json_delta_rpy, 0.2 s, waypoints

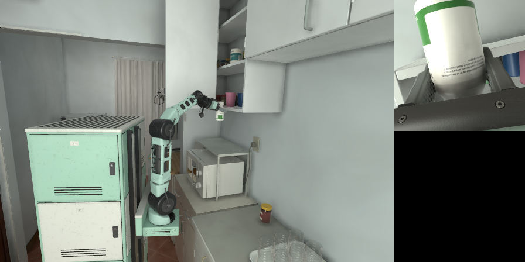R 595 220 771, 83 41 -37, -44 90 1, 53. Camera 317 -1113 860, 8 98 -17, 100 -8 2

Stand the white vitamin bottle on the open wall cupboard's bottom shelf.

{"arm": {"position": {"x": -0.4, "y": 0.3, "z": 22.2}, "grip": 0.44}}
